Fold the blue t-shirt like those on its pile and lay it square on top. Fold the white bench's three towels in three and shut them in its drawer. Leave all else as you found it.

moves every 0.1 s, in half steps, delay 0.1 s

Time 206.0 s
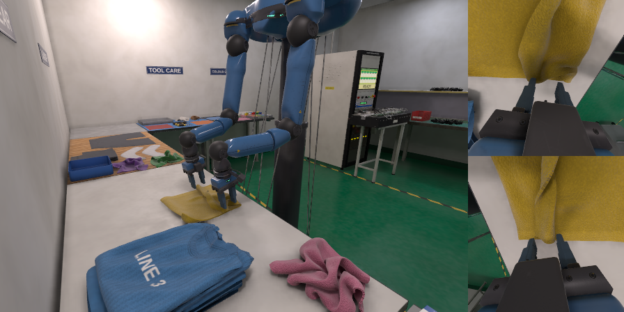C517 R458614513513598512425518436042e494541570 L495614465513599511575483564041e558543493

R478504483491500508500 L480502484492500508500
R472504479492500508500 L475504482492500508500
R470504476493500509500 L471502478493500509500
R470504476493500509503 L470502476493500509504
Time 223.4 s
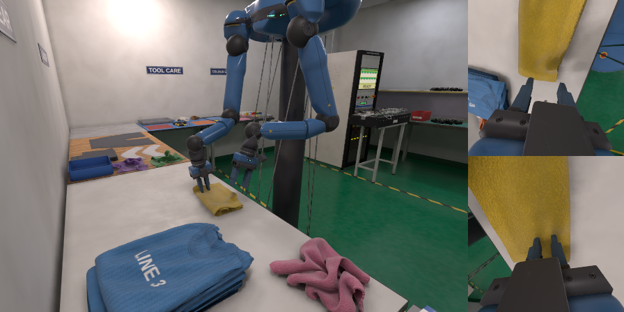C517 R467618506514599507414516452022e496541569 L505600477473594479582534545050e599536503

hold
R499482503500500500507 L480508493505500491504
R497466503500500500513 L459518489511500485508
R493458505 L452522490515498483500
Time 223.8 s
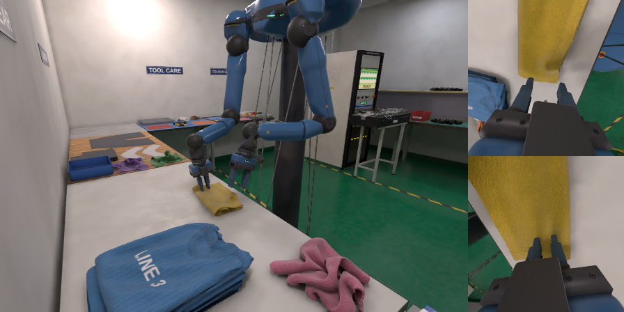C517 R467615506514599507414516452022e496541570 L502601476476595481584530546050e596537503

R492454506501500502517 L457522490514498481512
R487450505495498509500 L468522492514500481500
R483446505490496517504 L478522494515500483500
R478442505489496520500 L486522497511500489500
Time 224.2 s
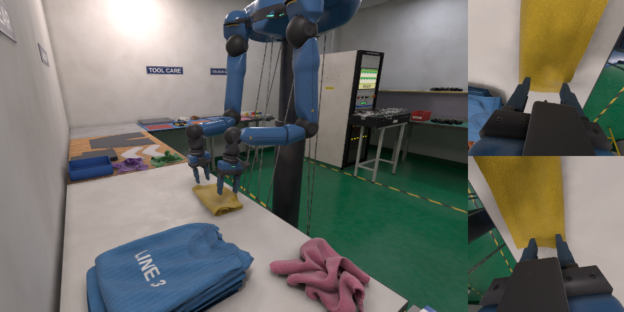C517 R464605507509599504413510451043e498542573 L493606474491599492586512549062e578542500

R468438503487496521504 L491522499504500494500
R459436500487496521500 L494524501503500497500
R451432497487496521504 L494524501503500497500
R442430496487496521500 L493526499503500497500
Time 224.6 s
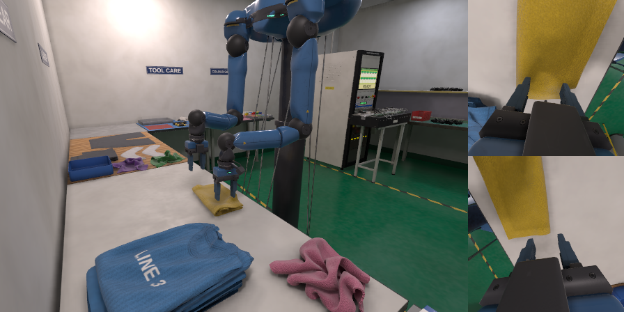C517 R456591508493600495415491448051e500543579 L491612473496600496587506550062e570543498

R436426497489494520504 L495528498505500496500
R431422497490494522500 L497528499505500496500
R433424496489496520500 L500526500503500497500
R457452496492498512500 L500514500501500497500
